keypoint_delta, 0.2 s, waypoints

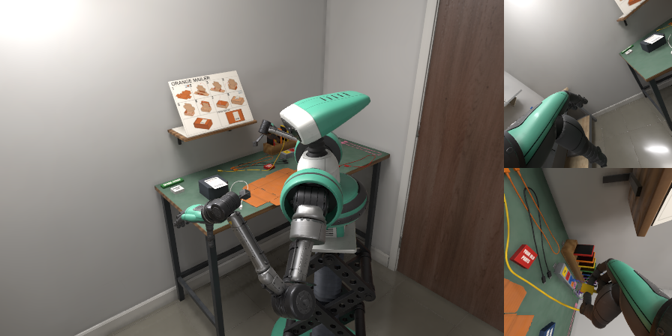R 117 719 1939, 66 65 37, -42 -8 90, 3, tips 17 34 106, 18 60 108, 7 45 63, -10 43 56, -22 42 51. L -192 635 919, -20 96 18, 72 27 -64, 96, tips 15 12 123, 21 -106 124, 4 -106 125, -13 -107 122, -28 -104 102. Base. Camera 1763, -2 42 91, 100 4 0

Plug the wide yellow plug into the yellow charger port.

R513504503517474509520477500t500506497i501494497m500500500r500500500l501500501 L500500500 B500500500
